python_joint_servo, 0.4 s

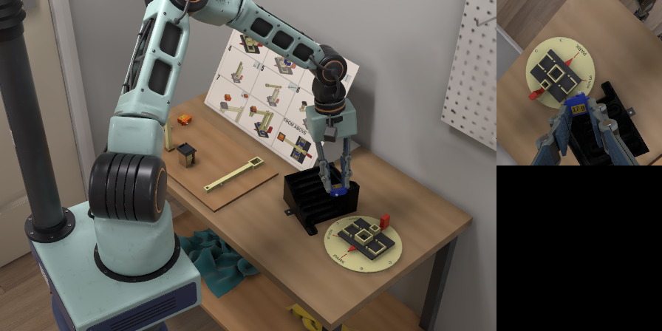R joints 128 -55 129 99 40 47 -83, 536 93 139, 5 -18 -98, -93 34 -11, 27. Torso joints 424. Base. Camera -258 -858 1211, 39 66 -64, 86 -51 0
arm.servo_j([2.237, -0.960, 2.258, 1.725, 0.704, 0.824, -1.446])
arm.gripper.move(0.027)
torso.move(0.424)
base.move(0.000, 0.000, 0.000)

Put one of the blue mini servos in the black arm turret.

arm.servo_j([2.283, -0.957, 2.262, 1.783, 0.769, 0.711, -1.860])
arm.gripper.move(0.000)
